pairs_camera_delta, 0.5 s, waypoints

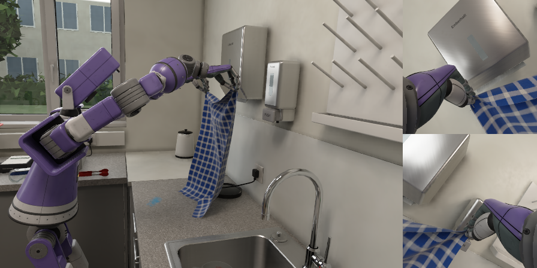R 137 -191 1141, 63 73 27, 75 -66 2, 0, tips 13 41 124, 21 47 124, 5 49 125, -12 47 122. L 27 -240 1518, 60 70 38, -71 68 -14, 0, tips 13 -38 125, 20 -51 126, 4 -51 125, -12 -47 122. Camera 1524, 4 -98 -19

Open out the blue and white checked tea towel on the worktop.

R: position x=+23 y=-58 z=-6 rotation rx=+1.9 ry=-0.1 rz=-8.0 thumb thumb_x=+6 thumb_y=+33 thumb_z=-16 index index_x=-2 index_y=-15 index_z=-8 middle middle_x=+0 middle_y=-9 middle_z=-5 ring ring_x=+0 ring_y=+1 ring_z=+0 | L: position x=+23 y=-59 z=-4 rotation rx=+2.5 ry=+3.2 rz=-6.9 thumb thumb_x=+4 thumb_y=-25 thumb_z=-10 index index_x=-1 index_y=+15 index_z=-6 middle middle_x=+0 middle_y=+6 middle_z=-3 ring ring_x=+0 ring_y=-1 ring_z=+0
